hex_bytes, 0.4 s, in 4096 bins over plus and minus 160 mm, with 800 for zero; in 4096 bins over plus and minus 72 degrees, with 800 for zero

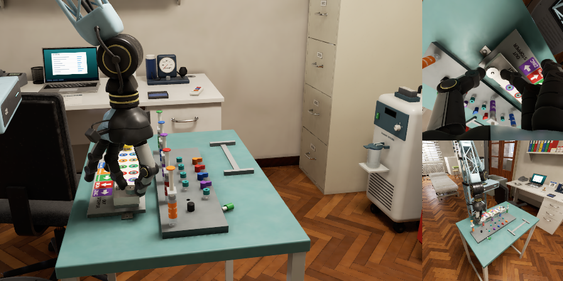R -180 405 852, 0 100 0, -80 0 60, 31, tips 0 -27 175, 30 106 171, 0 27 178, -30 110 168. Camera 466, 0 34 94, 100 1 0

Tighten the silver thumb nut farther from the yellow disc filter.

8088007FF7FD7F771FEFE8008027FF8008008008007EA7F9800800800
